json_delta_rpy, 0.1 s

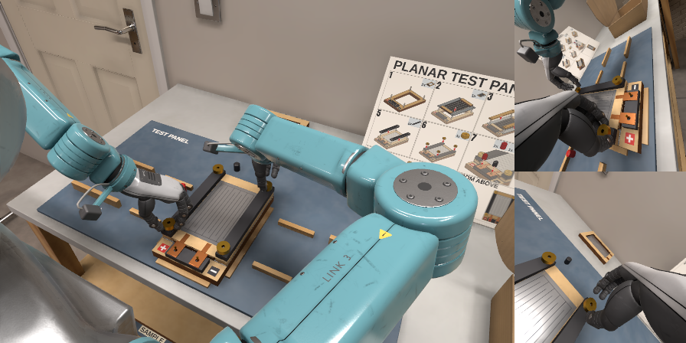R 574 -68 85, 0 -1 -100, 99 14 0, 32, tips 15 23 125, 24 70 126, 6 70 125. L 387 53 67, 0 1 -100, -74 67 1, 17, tips 17 -30 124, 24 -61 125, 6 -63 125. Base. Camera 64 -313 614, 66 35 -67, 47 -88 0

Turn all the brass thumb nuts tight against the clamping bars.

{"right": {"position": {"x": 0.2, "y": -0.3, "z": 0.4}, "rotation": {"roll": 0.5, "pitch": -0.3, "yaw": 4.8}}, "left": {"position": {"x": 0.3, "y": 0.7, "z": 0.0}, "rotation": {"roll": -0.1, "pitch": 0.3, "yaw": -4.6}, "grip": 0.02}}
